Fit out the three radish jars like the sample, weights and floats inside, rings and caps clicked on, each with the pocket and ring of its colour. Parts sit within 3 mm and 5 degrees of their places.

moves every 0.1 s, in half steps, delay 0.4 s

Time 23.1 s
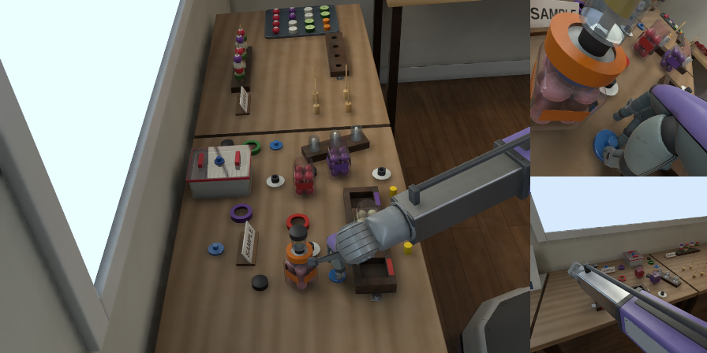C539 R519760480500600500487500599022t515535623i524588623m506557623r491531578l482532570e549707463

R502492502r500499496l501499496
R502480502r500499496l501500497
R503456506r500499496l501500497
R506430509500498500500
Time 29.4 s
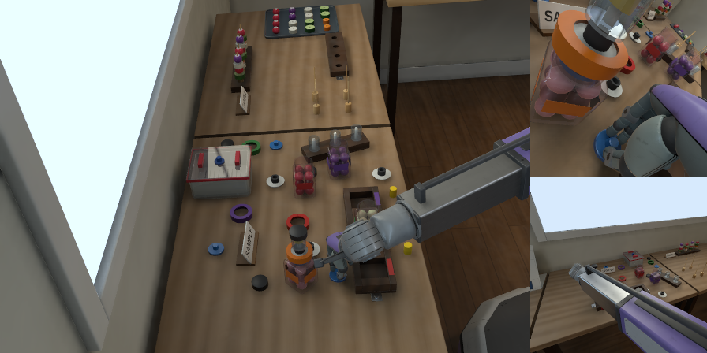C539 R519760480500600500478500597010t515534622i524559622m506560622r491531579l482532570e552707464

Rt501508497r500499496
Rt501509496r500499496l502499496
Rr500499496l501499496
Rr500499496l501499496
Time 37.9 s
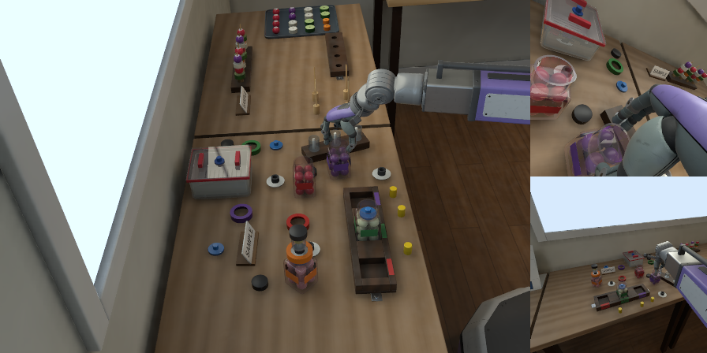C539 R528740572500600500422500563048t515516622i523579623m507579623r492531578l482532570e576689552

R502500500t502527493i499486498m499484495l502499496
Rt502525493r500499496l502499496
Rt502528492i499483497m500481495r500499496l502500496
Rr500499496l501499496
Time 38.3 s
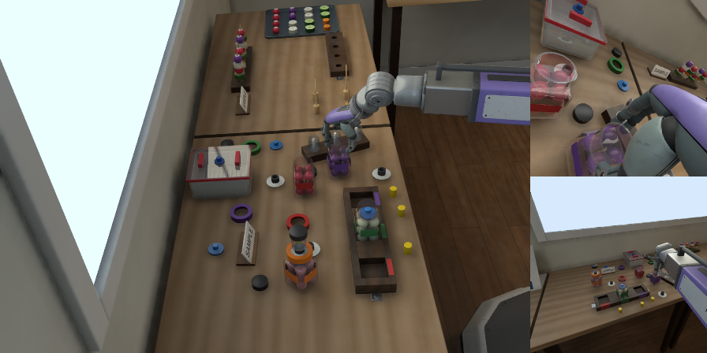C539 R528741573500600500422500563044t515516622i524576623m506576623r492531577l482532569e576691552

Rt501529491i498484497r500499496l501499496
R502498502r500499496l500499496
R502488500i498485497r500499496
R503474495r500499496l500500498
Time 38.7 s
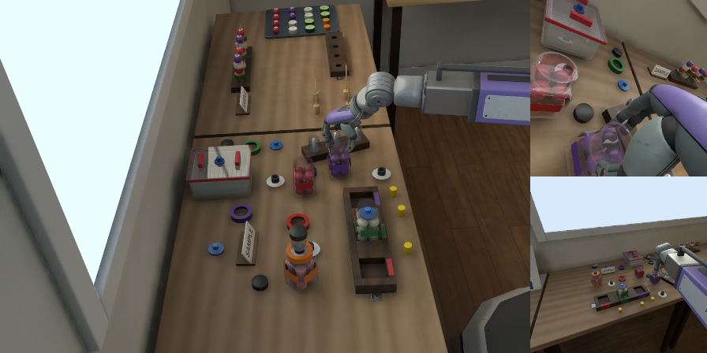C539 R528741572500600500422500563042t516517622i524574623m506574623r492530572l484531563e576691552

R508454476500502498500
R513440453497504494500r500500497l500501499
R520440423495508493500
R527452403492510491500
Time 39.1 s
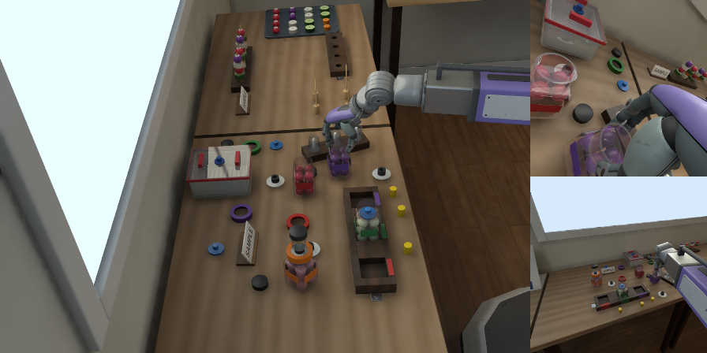C539 R528740572500600500422500563042t516516622i524574623m506574623r492528568l483530559e576690552

R531470392490510492500t502531490r500501498l501500500
R529482397490510492500
R525496414492510491500
R520506433493508493500
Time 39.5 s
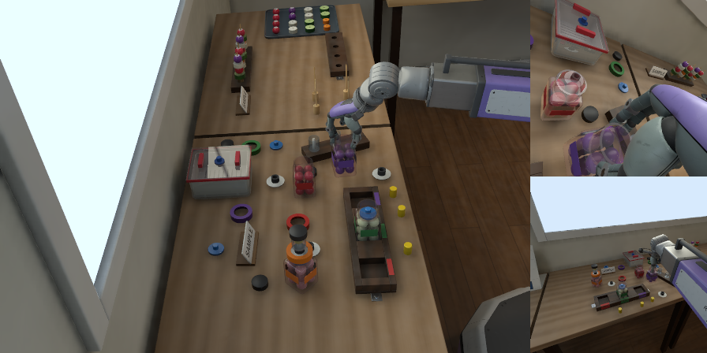C539 R531730561504600497425504566042t515516622i524573623m506574623r492528566l483531557e577682545

R511516461
R505518485
R502512498500500498500
hold
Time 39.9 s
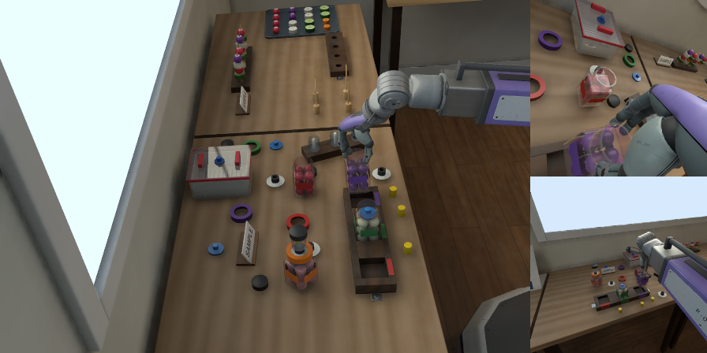C539 R536728541509599492430512571042t515517622i524574623m506574623r492529565l483531557e579677529

hold
hold
R502498502498500500500
R505504503
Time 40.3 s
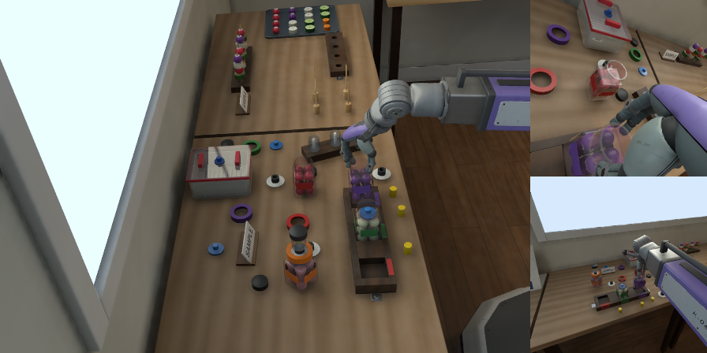C539 R537731538510599491431514571042t515517622i524574623m506574623r492529565l483531557e579680525

R505506505498498500500
R503506506
R499504506
R497502507
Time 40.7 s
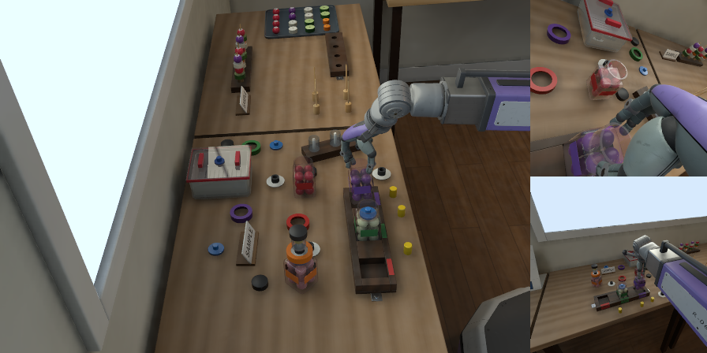C539 R537731538510599490431514571042t515517622i524574623m506574623r492529565l483531557e579680525

R497500507
R497500505
R500502502502500502500
R504504499503500504500
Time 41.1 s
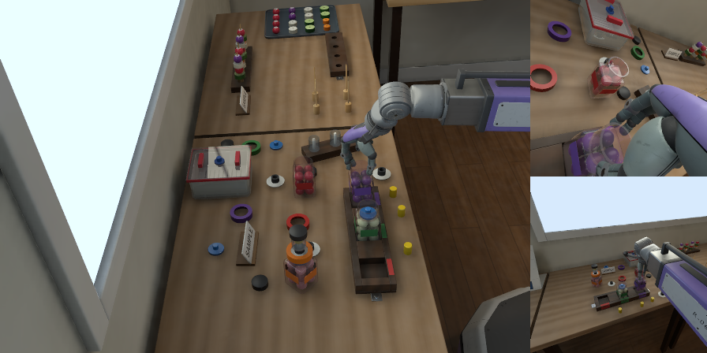C539 R537733539510599490430514570042t515517622i524574623m506574623r492529565l483531557e580682526

R507504497505500505500
R507504495507500507500
R509504492507500507500
R509504492505498507500
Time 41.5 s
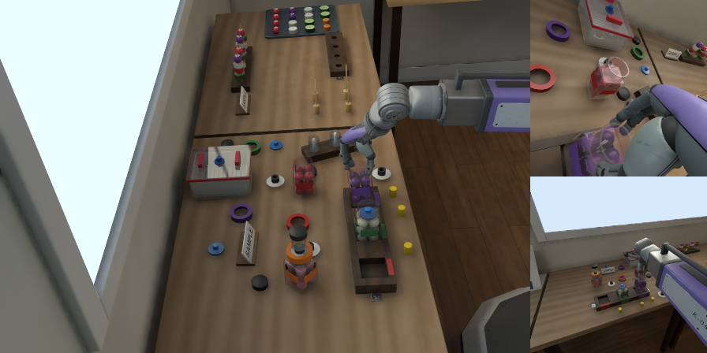C539 R537734539510599490430514570042t515517622i524574623m506574623r492529565l483531557e579682527

R509504492505500507500
R509504494505500507500
R507506495505500505500
R506508497
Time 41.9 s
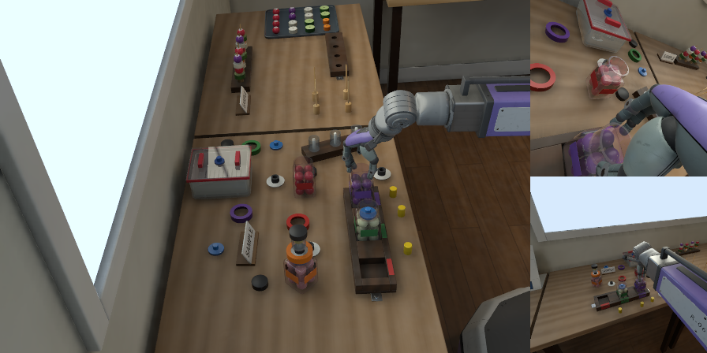C539 R538736538506600495430508571042t515517622i524574623m506574623r492529565l483531557e582685524

R504508497502500502500
R504506497
R504502497500500502500t503530490i497485497r499500498
R502500502
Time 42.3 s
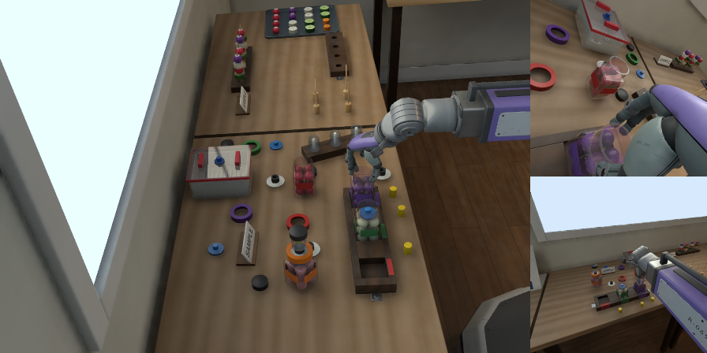C539 R539738537501600498430502571042t515517622i524574623m506574623r492529565l483531557e586687522

hold
hold
Rt501528492i498485498m500483495
R502500502t500514497i499493499m500492498r500500499
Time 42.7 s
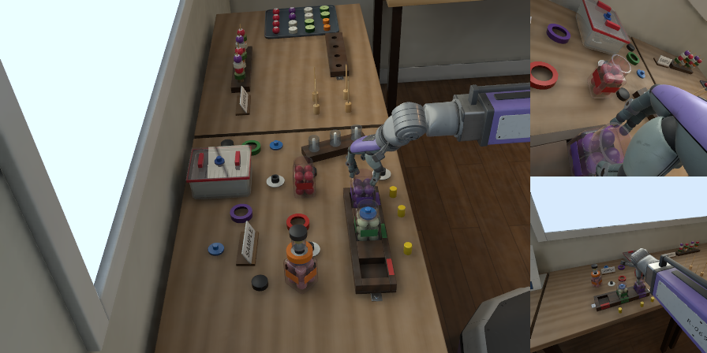C539 R540739536500600499430501571042t516517622i524574623m506574623r492529565l483531557e587689520

Rt499500500i500499500m499500500r501500500l501500500
Rt500499500i500501500m500501500r500501500l501500500
Rr499500500l500500501
Rt500500499i500501500m500501500r499500500l499500500
Rt499499500i500501500m500501500
R500496500t499495500i500505500m500506500r500500501l500500501
R500494500t498493500i500509500m500509500r500500505l500500506
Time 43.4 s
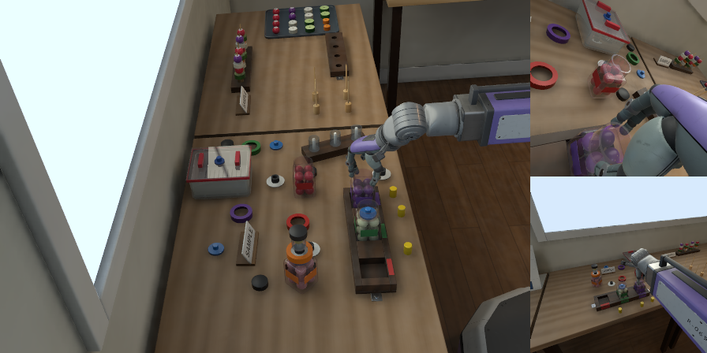C539 R540739537500600499430501571045t517515622i524576623m506575623r493529565l484531556e587689521

R500490500t498493500i500510500m500510500r500502509l501499507
R502486502t499497500i500506500m500506499l500501507
R502478502r500502506l500501504
R498470502t500501500r499501504l499502507
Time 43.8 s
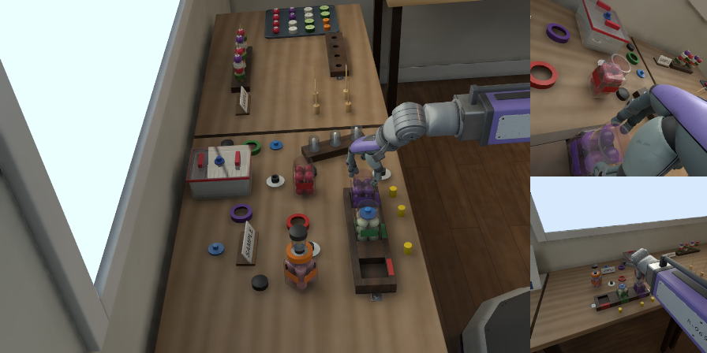C539 R540739537500600499430501571049t517513622i524578623m506577624r492529565l482531557e587689521

R489468506r499501503
R476470513
R450476526r500500501
R428482538
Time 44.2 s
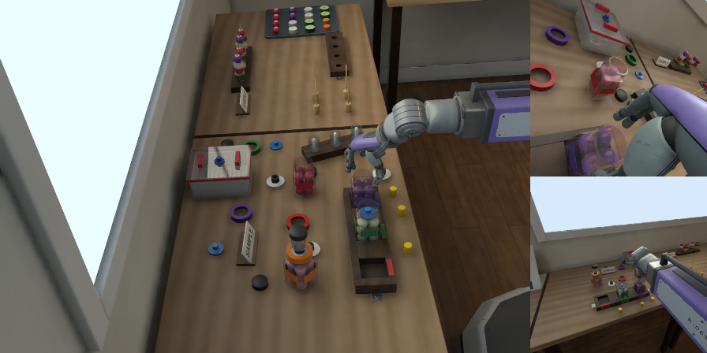C539 R540736537500600499430501571065t515507622i524587623m506587623r492530574l483531565e587687521

R409488548502502502500
R404494551
R404500551
R412504549
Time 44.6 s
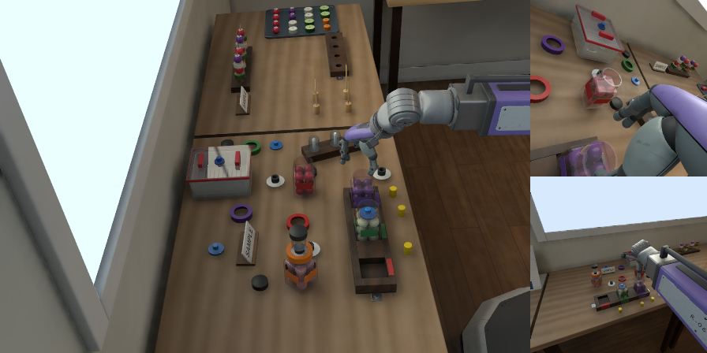C539 R535731539501600499430501571064t515508622i524587623m506587623r491532578l482532569e582682523

R428510540
R446516528500502502500
R472522515
R491522506
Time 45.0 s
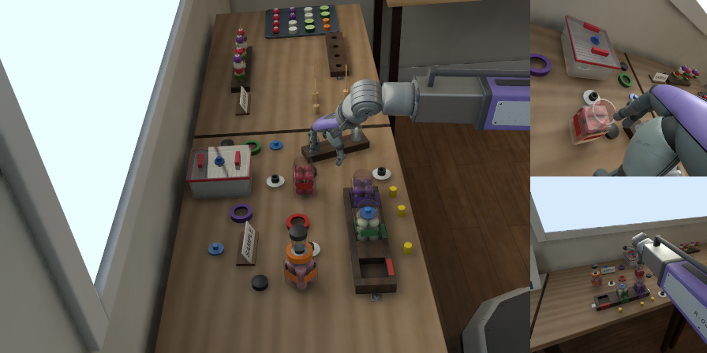C539 R516729549501600500430501572064t515508622i524587623m506587623r491531578l482532570e563681531

hold
R502502500
hold
hold
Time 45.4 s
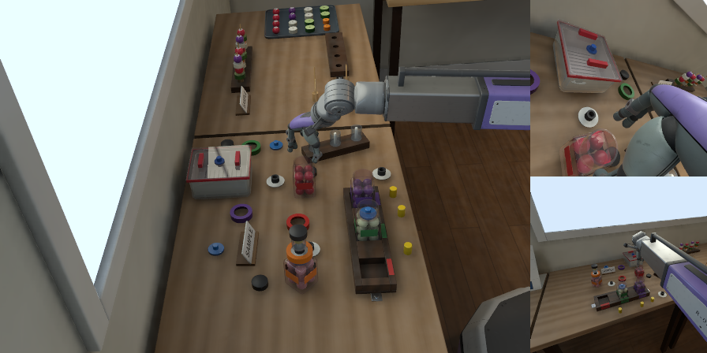C539 R504733555500600500431501572064t515508622i524587623m506587623r491531578l482532570e551684536

R502520502t500503500m500497500
R500540502t500507500i500497500m500493500
R500538502t500510500i500493500m500490500
R500520500t500510500i500491500m500489500
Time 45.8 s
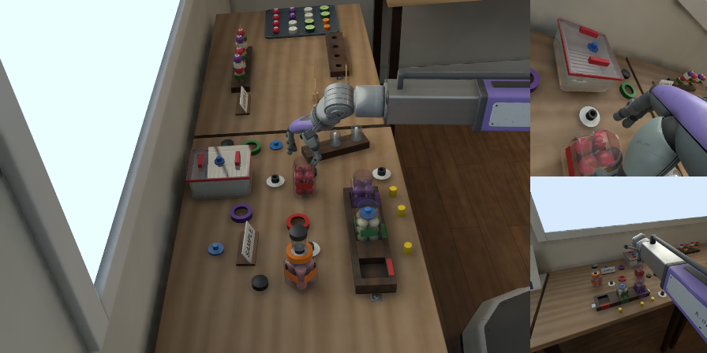C539 R504734555500600500431500572064t515508622i524587623m506587623r491531578l482532570e551685536

R502508500i500491500m500489500
Rt500493500i500491500m500501500
Ri500493500m500501500
Rt500503499i500495499m500496499r500500499
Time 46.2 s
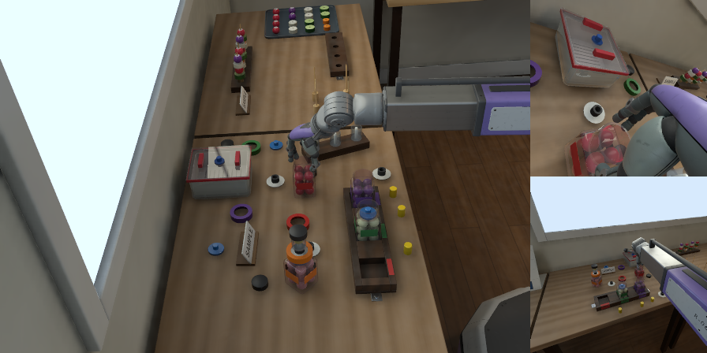C539 R503741556500600500431500572050t515515622i524582623m506579623r491531578l482532570e551690536

Rt501518497i499490498m500489497r500499496l501500498
Rt502529493i498485497m499484496l502499496
Rt502528493i498483497m499485496r500499496
Rt502528492i498481497m500483495r500499496l502500496
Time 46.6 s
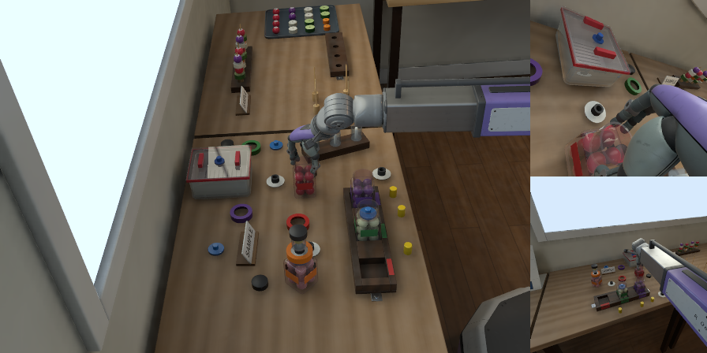C539 R503742556500600500431500572050t515511622i524575623m506577623r491531578l482532570e551691536

Rt502528492r500499496l501500496
R502492502m500484495r500499496l501499496
R502482500r500499496l501499496
R502468487t502530491i498483496r500499496l501500496
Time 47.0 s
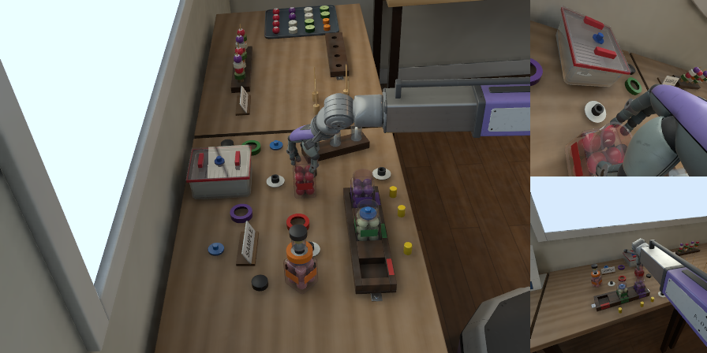C539 R503742556500600500431500572042t516517622i524574623m506574623r491530575l483531566e551691536

R502454467500498498500r500499496
R503444442r500499496l500500498
R505440420497500496500r500500496l500500498
R511444404495500497500
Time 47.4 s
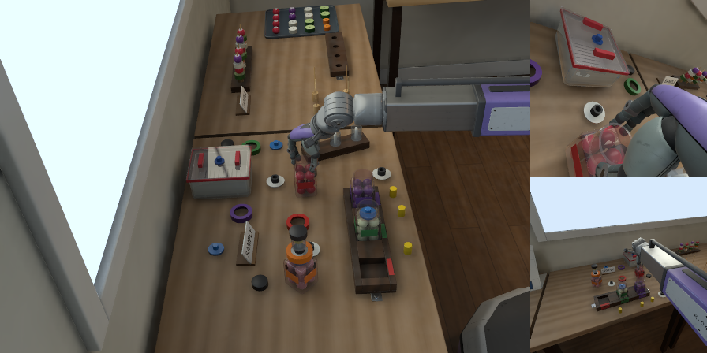C539 R504740556500600500431500572042t515515622i524572623m506573623r492529570l484530560e551690536

R516448399495500497500
R521450396495500497500t503530491r500500497
R527456397495500497500
R536460398495498495500
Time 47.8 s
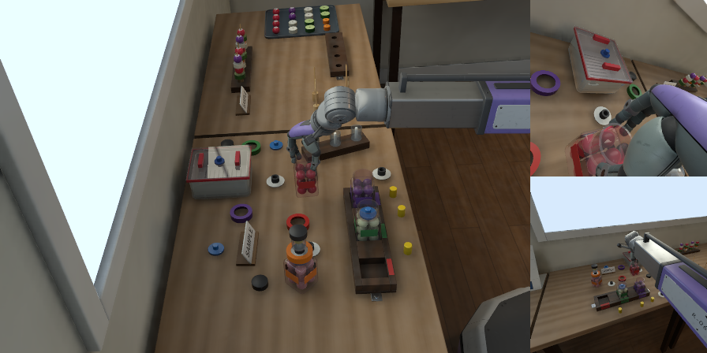C539 R504730543502600499431502572042t515515622i525572623m506573623r492528566l484531557e550682527

R544464398495498495500
R549470401495500495500
R557474402495500495500
R564484407495500495500
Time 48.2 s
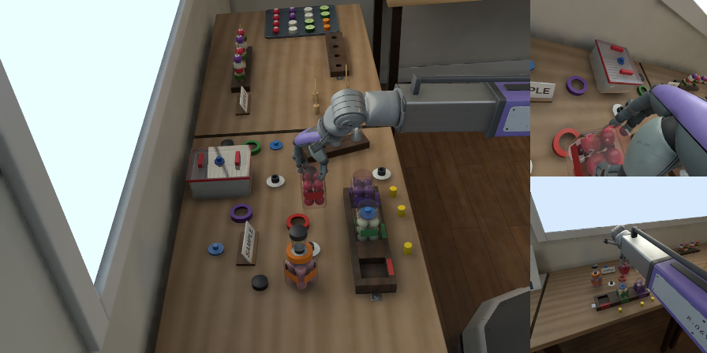C539 R508721521504600496430505572042t515515622i525572623m506573623r492528565l483531556e553673511

R571492411495500497500
R574508417495500497500
R573528425495498495500
R563546443
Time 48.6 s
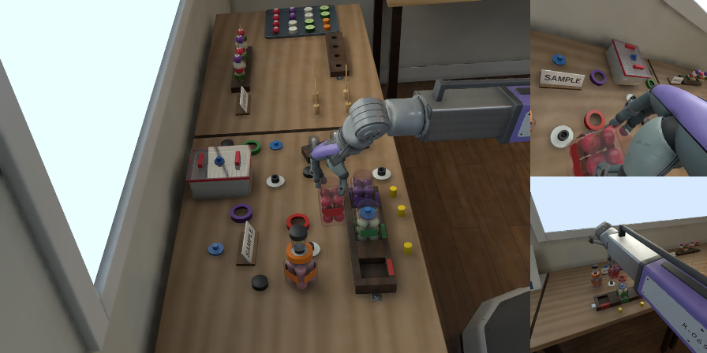C539 R519716501507600494430509571042t515515622i525572623m506573623r492528565l483531556e560668495

R542558464
R523558483498500498500
R509544496
R504526501
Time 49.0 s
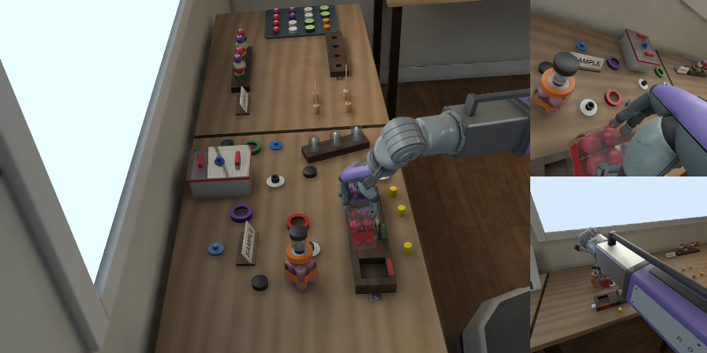C539 R533720484509599491430512571042t515515622i525572623m506573623r492528565l483531556e572669481

hold
hold
hold
hold
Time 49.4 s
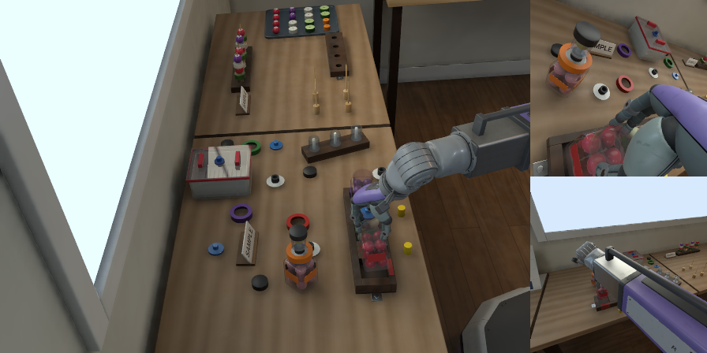C539 R537730480510599491430513570042t515515622i525572623m506573623r492528565l483531556e578679478

Rt504530491i497483497r500501498
hold
hold
hold
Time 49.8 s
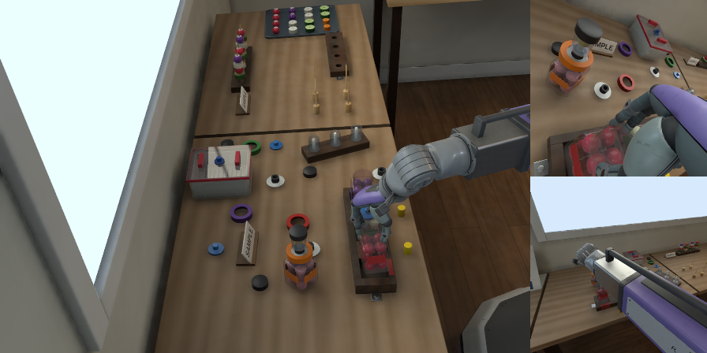C539 R537731480510599490430514570042t515515622i525572623m506573623r492528565l483531556e578680478

R501496504
R499500504498500498500
R499504504
R496506503
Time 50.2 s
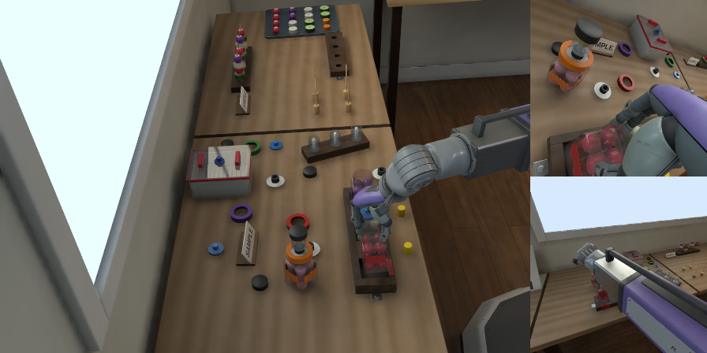C539 R537731480510599490430514570042t517516622i524573623m506573623r492529564l483531556e578680478

R497506505
R495502505
R495500507t501530491i498482496m500486496
R496498509
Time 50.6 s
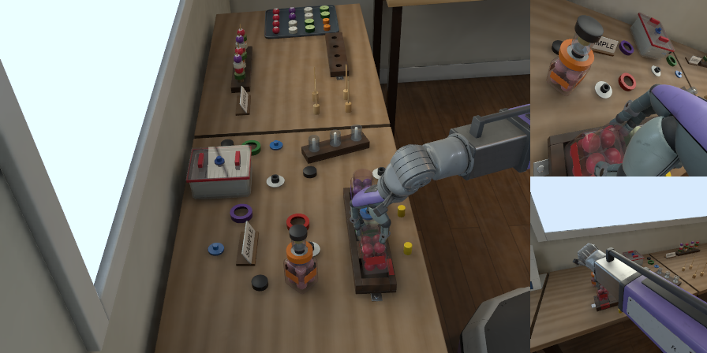C539 R537732481511599490430515570042t517516622i524573623m506573623r492529564l483531556e577680478

R497500507
R501502504500500502500
R504504499503500504500
R507504497505500505500
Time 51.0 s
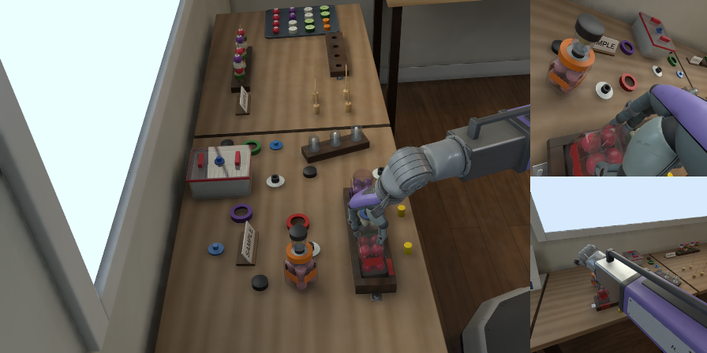C539 R536734481511599490430515570042t516516622i524573623m506573623r492529564l483531556e576682479

R509504494507500507500
R509504494507500507500
R509504494505500507500
R507502495505500507500
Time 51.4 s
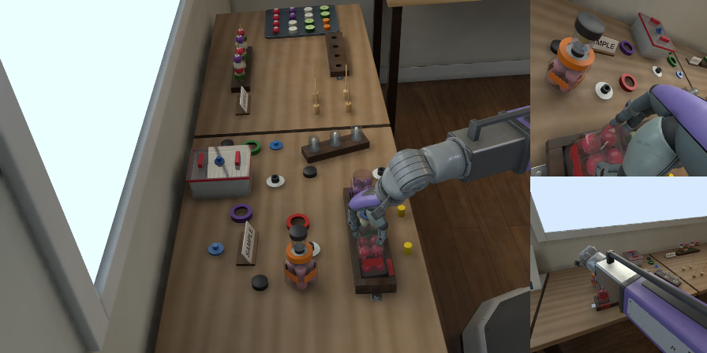C539 R536735481509599491430513571042t516516622i524572623m506573623r492529564l483531556e576683479

R507504495505498507500
R507506497505498505500
R506508499503500504500
R504508499
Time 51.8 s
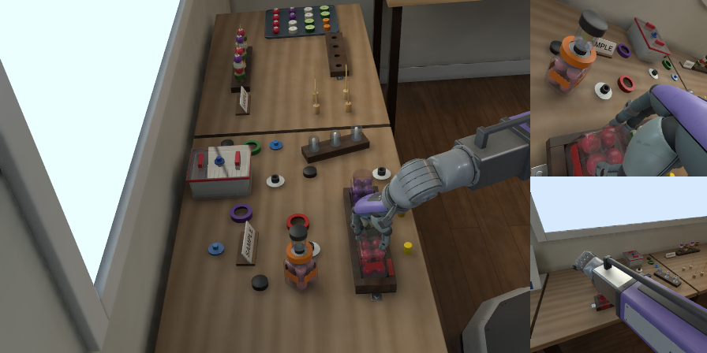C539 R537737480505600495430507571042t516516622i524572623m506573623r492529564l483531556e579685476

R504506499502500502500
hold
hold
hold
